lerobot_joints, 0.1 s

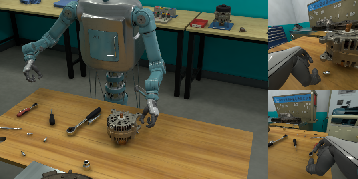R joints -1 43 5 115 66 -51 27, 457 -274 119, 9 64 -76, 100 -9 3, 13, tips 17 27 106, 17 67 107, 6 43 74. L joints 11 18 13 95 10 -49 55, 554 422 40, 50 -29 -81, -59 -80 -8, 13, tips 17 -27 106, 17 -67 107, 6 -43 75. Torso joints 288. Base. Camera 1756 866 958, -81 -33 -48, -38 93 -1
{"right_j1.pos": -1.4, "right_j2.pos": 43.3, "right_j3.pos": 4.7, "right_j4.pos": 115.0, "right_j5.pos": 65.9, "right_j6.pos": -51.5, "right_j7.pos": 27.1, "right_grip.pos": 14, "right_thumb_x.pos": 16.6, "right_thumb_y.pos": 27.0, "right_thumb_z.pos": 106.4, "right_index_x.pos": 17.4, "right_index_y.pos": 66.8, "right_index_z.pos": 107.5, "right_middle_x.pos": 6.2, "right_middle_y.pos": 43.4, "right_middle_z.pos": 74.5, "left_j1.pos": 11.1, "left_j2.pos": 18.4, "left_j3.pos": 13.0, "left_j4.pos": 94.6, "left_j5.pos": 10.1, "left_j6.pos": -49.0, "left_j7.pos": 55.5, "left_grip.pos": 14, "left_thumb_x.pos": 16.7, "left_thumb_y.pos": -27.0, "left_thumb_z.pos": 106.4, "left_index_x.pos": 17.5, "left_index_y.pos": -66.6, "left_index_z.pos": 107.2, "left_middle_x.pos": 6.2, "left_middle_y.pos": -43.3, "left_middle_z.pos": 74.6, "t1.pos": 288.2, "forward.pos": 0.0, "left.pos": 0.0, "turn_left.pos": 0.0}

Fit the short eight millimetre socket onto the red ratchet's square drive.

{"right_j1.pos": -4.9, "right_j2.pos": 43.3, "right_j3.pos": 7.1, "right_j4.pos": 115.0, "right_j5.pos": 71.0, "right_j6.pos": -50.8, "right_j7.pos": 25.2, "right_grip.pos": 14, "right_thumb_x.pos": 16.7, "right_thumb_y.pos": 26.9, "right_thumb_z.pos": 106.4, "right_index_x.pos": 17.1, "right_index_y.pos": 66.5, "right_index_z.pos": 108.0, "right_middle_x.pos": 6.1, "right_middle_y.pos": 43.4, "right_middle_z.pos": 74.9, "left_j1.pos": 11.1, "left_j2.pos": 18.8, "left_j3.pos": 13.4, "left_j4.pos": 89.9, "left_j5.pos": 18.4, "left_j6.pos": -42.8, "left_j7.pos": 54.5, "left_grip.pos": 14, "left_thumb_x.pos": 16.8, "left_thumb_y.pos": -26.9, "left_thumb_z.pos": 106.4, "left_index_x.pos": 17.2, "left_index_y.pos": -66.2, "left_index_z.pos": 107.7, "left_middle_x.pos": 6.2, "left_middle_y.pos": -43.4, "left_middle_z.pos": 75.0, "t1.pos": 288.2, "forward.pos": -0.1, "left.pos": 0.1, "turn_left.pos": 0.0}
